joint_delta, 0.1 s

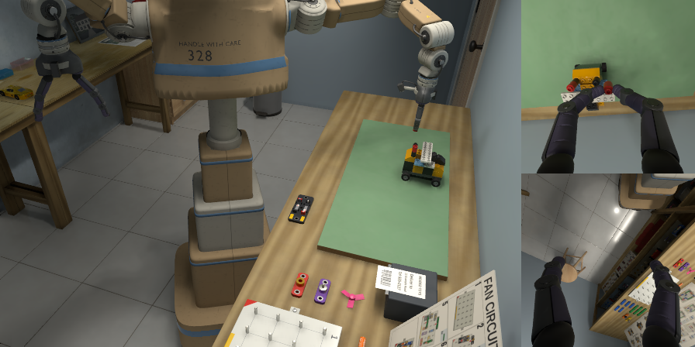R joints -38 147 45 85 -84 42 37, 404 -369 434, 0 0 -100, 0 100 0, 126, tips 0 -74 146, 0 74 147. L joints 62 105 -82 94 -71 6 49, 156 642 189, -1 0 -100, -85 52 1, 10, tips 0 14 146, 0 -13 146. Torso joints 619. Base. Camera 1369 -84 892, -81 13 -57, 16 99 0

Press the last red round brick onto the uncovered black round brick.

R503497501505499499501500 L497453525471479489527490t500488495i500517492
